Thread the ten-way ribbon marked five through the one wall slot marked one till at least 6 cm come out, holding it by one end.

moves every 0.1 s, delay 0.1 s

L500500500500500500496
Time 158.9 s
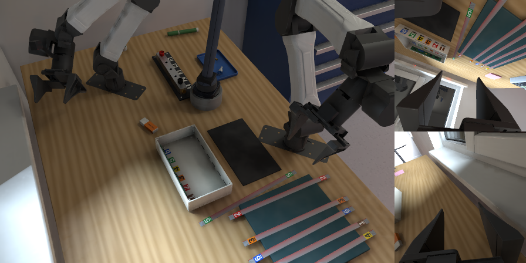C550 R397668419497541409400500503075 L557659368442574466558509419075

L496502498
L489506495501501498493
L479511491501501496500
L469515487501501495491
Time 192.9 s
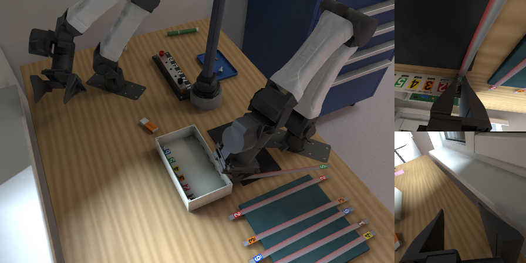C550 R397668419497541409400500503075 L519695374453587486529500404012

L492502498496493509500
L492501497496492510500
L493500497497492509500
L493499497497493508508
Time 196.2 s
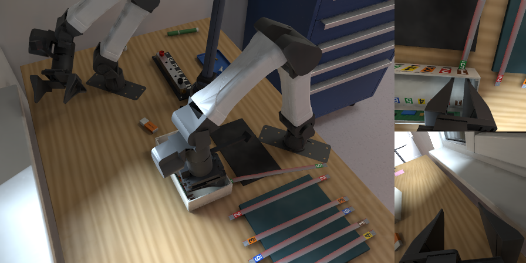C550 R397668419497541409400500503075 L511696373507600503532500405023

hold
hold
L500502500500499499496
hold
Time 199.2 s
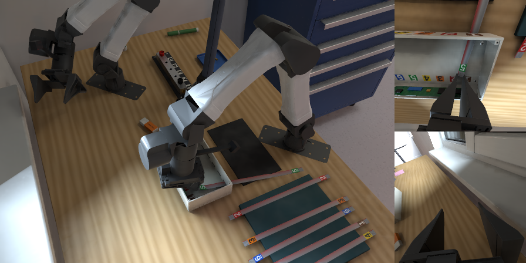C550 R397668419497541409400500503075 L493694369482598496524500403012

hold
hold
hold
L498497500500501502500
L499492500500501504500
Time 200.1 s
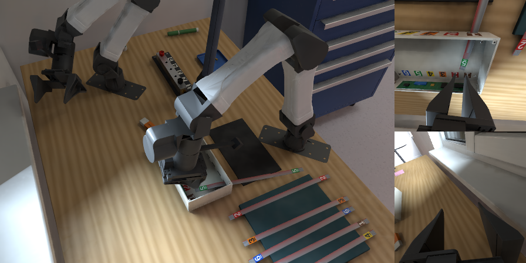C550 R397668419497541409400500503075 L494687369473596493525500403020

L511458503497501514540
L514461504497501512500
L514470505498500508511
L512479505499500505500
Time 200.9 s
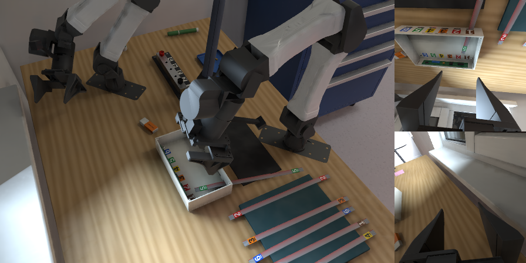C550 R397668419497541409400500503075 L501668371453588489524500403075

hold
L501500501
hold
hold
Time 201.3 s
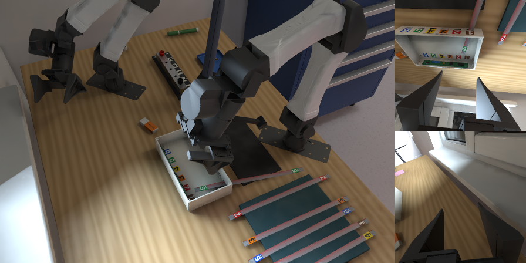C550 R397668419497541409400500503075 L501668371453588489524500403075

hold
hold
hold
hold
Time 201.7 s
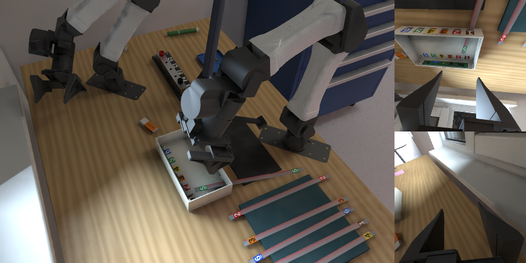C550 R397668419497541409400500503075 L501668371453588489524500403075

done
